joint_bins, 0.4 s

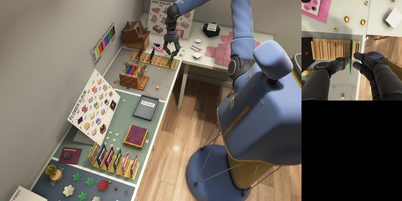R joints 9 125 -25 122 -65 26 -45, 418 -664 119, -10 4 -99, -94 33 11, 7, tips 0 -16 176, 15 14 178, -15 14 178. Torso joints 546. Base. Camera 626 655 1204, -2 -62 -78, -100 3 1

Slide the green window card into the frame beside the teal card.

127 126 127 128 129 126 128 12 128 128 128 128 128 128 128 128 128 128 128 128 128
